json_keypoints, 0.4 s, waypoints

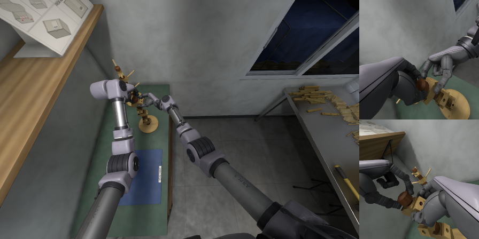R 697 146 334, 1 96 -28, 100 -1 0, 28, tips 15 24 124, 22 67 125, 5 67 125, -12 43 56, -28 40 51. L 696 165 377, 2 1 -100, -86 50 -1, 23, tips 17 -29 124, 22 -69 125, 5 -65 125, -12 -43 55, -28 -40 51. Base. Camera 221 -13 965, 43 -9 -90, -21 -98 0
{"right": {"points": [695.4, 30.3, 367.5, 673.2, 146.0, 334.2, 721.2, 145.3, 334.4], "thumb": [15.0, 23.9, 124.3], "index": [22.2, 66.8, 125.1], "middle": [5.0, 66.8, 125.3], "ring": [-11.7, 42.5, 55.7], "little": [-27.8, 40.4, 50.5]}, "left": {"points": [694.0, 163.5, 497.0, 677.2, 175.7, 376.9, 714.7, 153.7, 377.2], "thumb": [16.9, -28.6, 124.3], "index": [22.5, -69.3, 125.4], "middle": [5.0, -64.8, 125.1], "ring": [-11.8, -43.1, 55.3], "little": [-27.8, -40.4, 51.0]}, "base": [0.0, 0.0, 0.000]}

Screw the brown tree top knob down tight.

{"right": {"points": [694.8, 29.8, 366.6, 679.5, 145.3, 333.5, 712.7, 145.0, 333.5], "thumb": [17.7, 54.3, 114.2], "index": [21.3, 51.2, 120.1], "middle": [5.0, 51.3, 119.2], "ring": [-11.6, 42.6, 55.6], "little": [-27.4, 39.6, 51.0]}, "left": {"points": [693.1, 164.1, 489.6, 684.6, 175.5, 369.6, 704.4, 154.5, 369.6], "thumb": [14.9, -57.6, 112.3], "index": [21.5, -52.2, 120.4], "middle": [5.0, -51.1, 119.2], "ring": [-11.7, -43.1, 55.2], "little": [-27.6, -40.6, 51.0]}}
